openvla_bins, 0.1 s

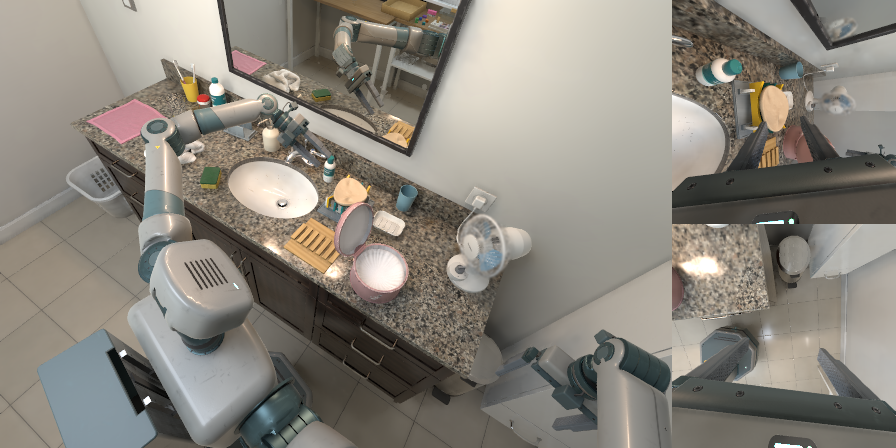R 424 377 691, -11 60 79, 67 63 -39, 128. L -51 -236 1147, 72 63 30, 59 -31 -75, 60. Base. Camera 984, 10 -60 -80

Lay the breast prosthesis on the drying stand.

done
